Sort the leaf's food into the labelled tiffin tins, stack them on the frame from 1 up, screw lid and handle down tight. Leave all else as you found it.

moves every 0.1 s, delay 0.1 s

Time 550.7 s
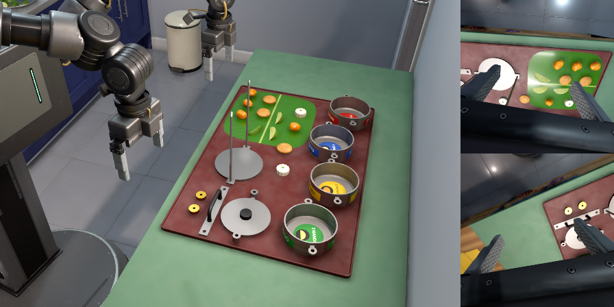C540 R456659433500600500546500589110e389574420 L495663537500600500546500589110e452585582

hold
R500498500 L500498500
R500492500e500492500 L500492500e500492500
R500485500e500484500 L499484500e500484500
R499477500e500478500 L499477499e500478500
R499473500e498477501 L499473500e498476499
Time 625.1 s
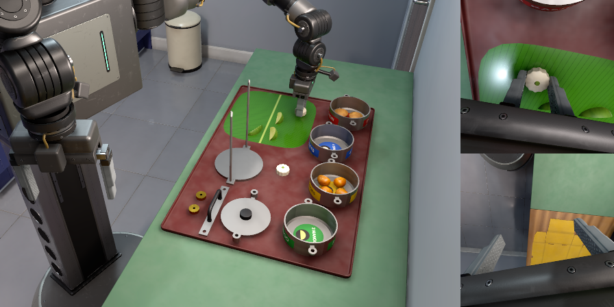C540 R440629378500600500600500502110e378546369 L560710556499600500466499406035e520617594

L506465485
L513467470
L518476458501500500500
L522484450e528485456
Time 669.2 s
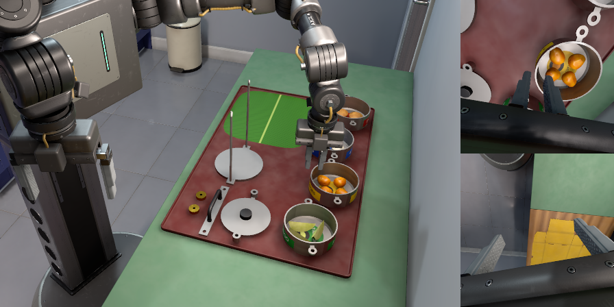C540 R440629378500600500600500502110e378546369 L556695469499600500600501492021e541603523

hold
hold
hold
L500500499
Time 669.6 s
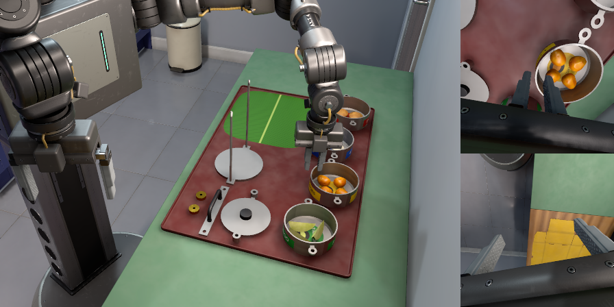C540 R440629378500600500600500502110e378546369 L556695469500600499600500493021e541603524

R501500500 L500500497 B500500503
R502500501 L499500496500501500500 B500500506
R504500502500499500500 L499500496 B500500509
R506500503500498500500 L499500494500501500500 B500500512
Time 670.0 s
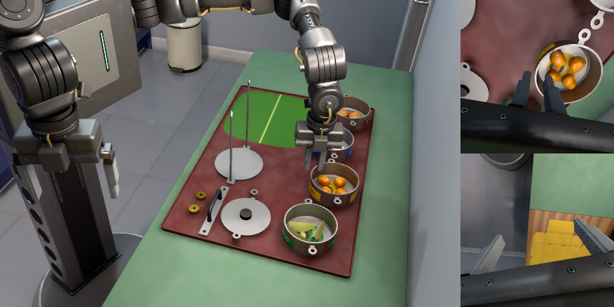C540 R442629379500600500600500504110e380546369 L556695469500600499600500493021e540603524

R506500503 L499500491500501500500 B500500515
R506500503500499500500 L498500489500502500500 B500500517
R505500502500499500500 L498500486500503500500 B500500519
R504500502 L497500482500503500500 B500500520
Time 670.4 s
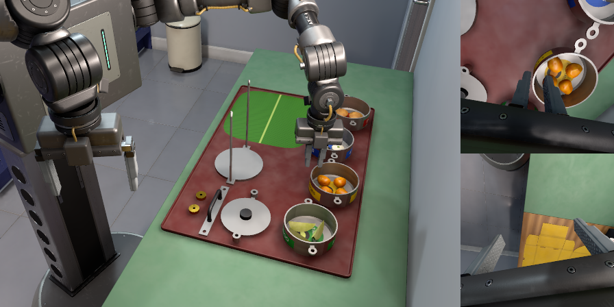C540 R450629383500600500599500511110e389546369 L556695473500600500600500495021e538604527

R503500502500499500500 L497500479500504500500 B500500522
R502500502500499500500 L496500477500504500500 B500500523
R502500502500499500500 L497500477500504500500 B500500524
L497500476500504500500 B500500524
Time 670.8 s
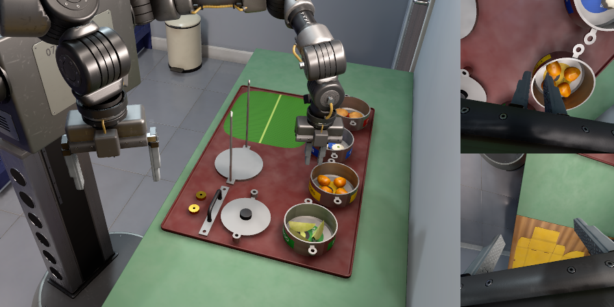C540 R459629388500600500598500518110e398546370 L557695475500600500600500497021e535604527

R501499501 L496500475500505500500 B500500524
L496500474500505500500 B500500523
R499500499 L496499473500505500500 B500500522
L496499474500504500500 B500500521
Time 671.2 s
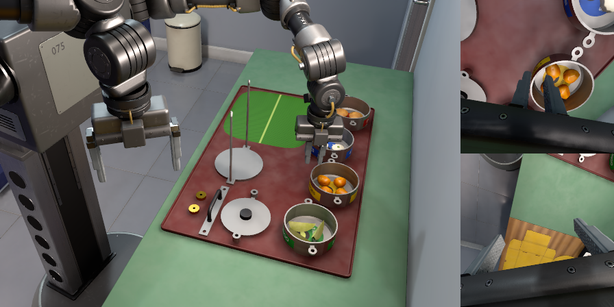C540 R466629393500600500597500525110e407546371 L557695475499600500600501496021e531605526

R498500498 L496500475500504500500 B500500519
R497500498 L497500477500504500500 B500500517
R496500498500501500500 L497500479500504500500 B500500514
R496500497 L497500481500503499500 B500500512
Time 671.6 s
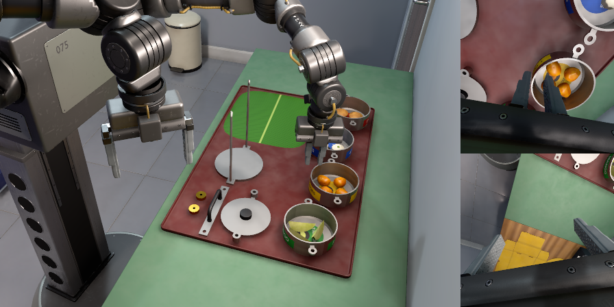C540 R470629396500600500595500530110e412546371 L557695474499600500600501496021e528606523

R496499497500501500500 L497500483500503499500 B500500509
R496500497500501500500 L498500486e496497487 B500500507
R495500497500502500500 L498500489500502500500
R495500496 L499499491500502500500
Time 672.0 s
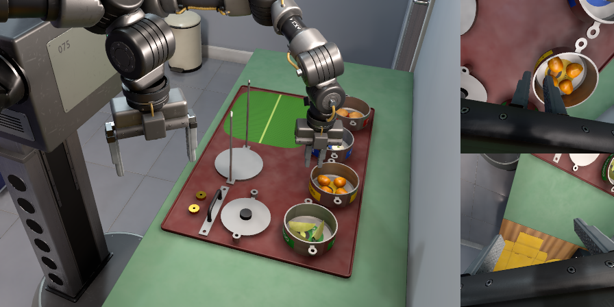C540 R470629396500600500595500530110e413546370 L556695471500600500600500494021e525605520

R495499496500501500500 L499499492
R496500497500501500500 L499499493499501500500
hold
L500500500
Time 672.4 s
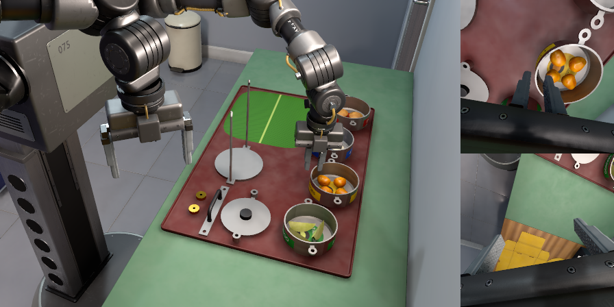C540 R469629395500600500596500529110e411547369 L556695468500600499600500493021e525605518

hold
hold
hold
L500501500
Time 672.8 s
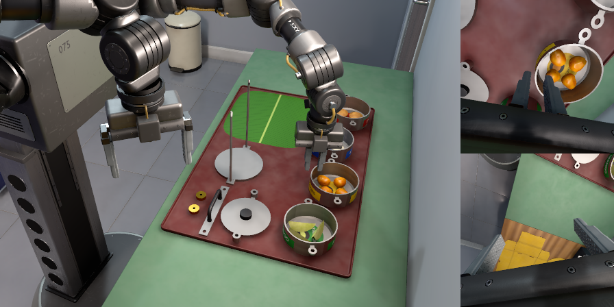C540 R469629395500600500596500529110e411547369 L556695469500600499600500493021e525605518

L499507500
L499515499
L499522499501500500500
L500524499
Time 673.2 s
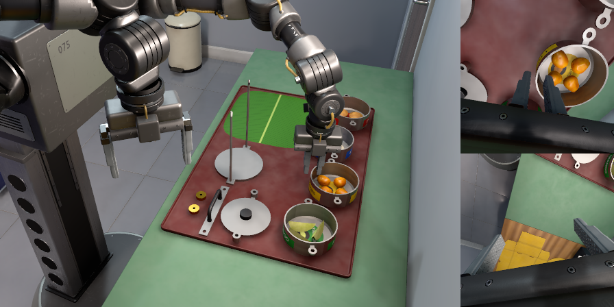C540 R469629395500600500596500529110e411547369 L555700468500600500600500493021e525609517

L499520500
L499514500
L500507501
hold
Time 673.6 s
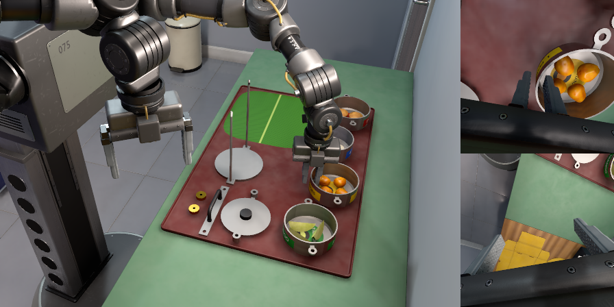C540 R469629395500600500596500529110e411547369 L555707468500600500600500493021e524614516

hold
L500500500500500500479
hold
hold
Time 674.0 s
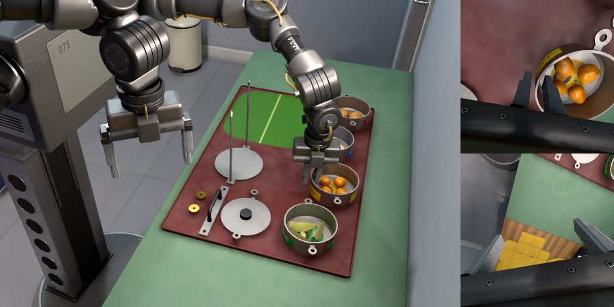C540 R469629395500600500596500529110e411547369 L555707468500600500600500493004e524614516

hold
hold
hold
L499490500
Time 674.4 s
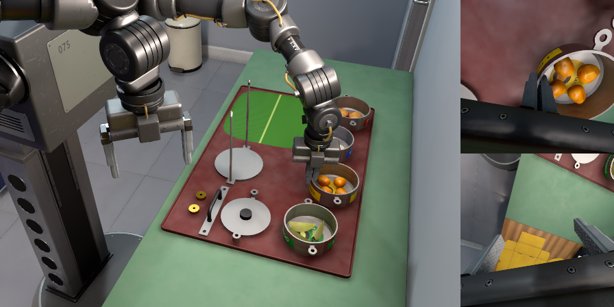C540 R469629395500600500596500529110e411547369 L555707468500600500600500493003e525614516

L497478501
L489466505500502499500
L478460511500503499500
L470456515500504500500e504464533
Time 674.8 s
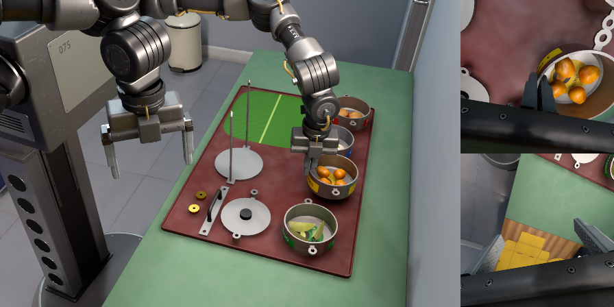C540 R469629395500600500596500529110e411547369 L551696470500600500600500491003e526605522

L466455517500504500500e500458531
L463456518500504501500e497458530
L462457519500504501500e493457527
L461458519500504501500e490457525
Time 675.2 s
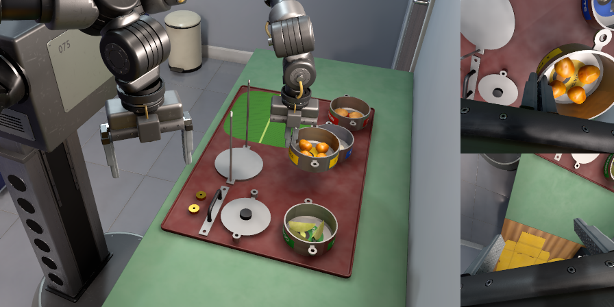C540 R469629395500600500596500529110e411547369 L537678477500600499599500485003e525588535

L461459520500503500500e489462524
L461459520500503500500e486462523
L461460520500504500500e482460521
L459460520501504501500e481462522
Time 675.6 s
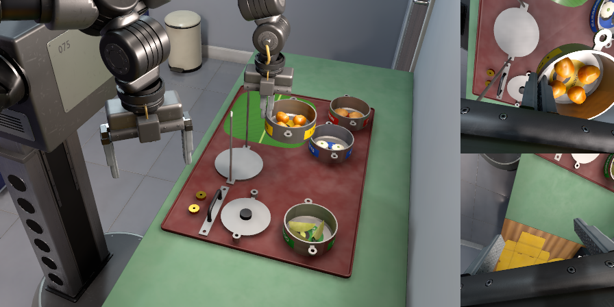C540 R469629395500600500596500529110e411547369 L521661485500600499598499480003e519572544

L458462520501504501500e483470522
L457463521500505501500e482473523
L458468521500505500500
L462478519500505500500
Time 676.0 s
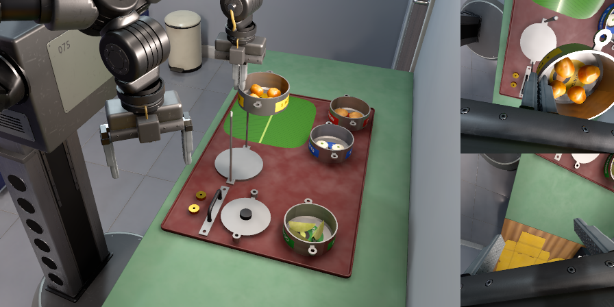C540 R469629395500600500596500529110e411547369 L504647494500600499597500474003e512561554

L469492515500504501500
L480510509500503501500
L491523504500502501500
L498523501
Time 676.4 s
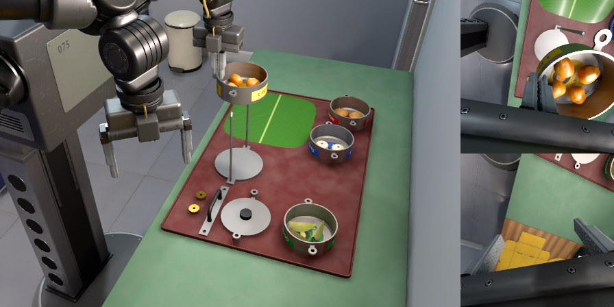C540 R469629395500600500596500529110e411547369 L495649498499600500595501469003e512561556

L500515500
L499506500
hold
hold
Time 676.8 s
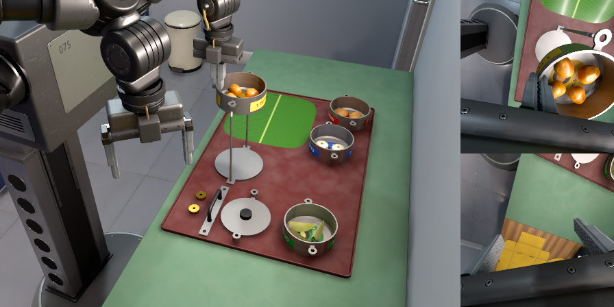C540 R469629395500600500596500529110e411547369 L495653498499600500595501469003e514564554

hold
hold
L501504500500501499500
L501509500500501498500e502502494
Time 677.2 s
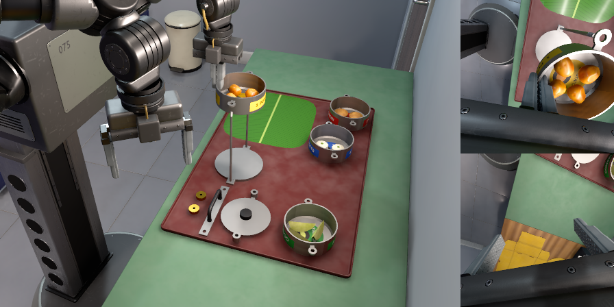C540 R469629395500600500596500529110e411547369 L495654498499600500595501469003e515564554

L500511500e503503494
L500510500e503505495
L500510500e504506496
L500509501e504506497
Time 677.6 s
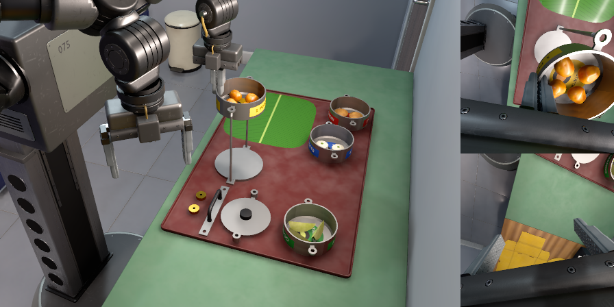C540 R469629395500600500596500529110e411547369 L495659498500600500595500469003e516566552

L500505500e502503498
hold
hold
hold
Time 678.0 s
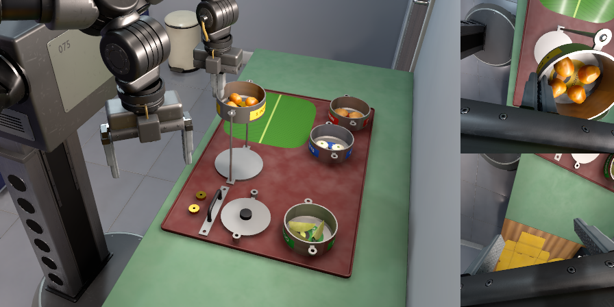C540 R469629395500600500596500529110e412547369 L495660498500600500595500469003e517567551

L500504500
L500510500499500500500
L500520500
L500529500
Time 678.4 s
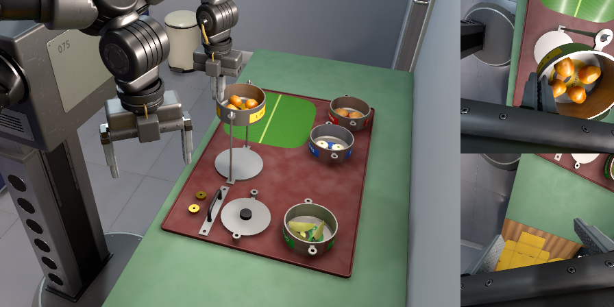C540 R469629395500600500596500529110e412546369 L495664498501600500595499469004e518570550

L499539500
L500543500
L500544500e513535485
L500545500e512537487
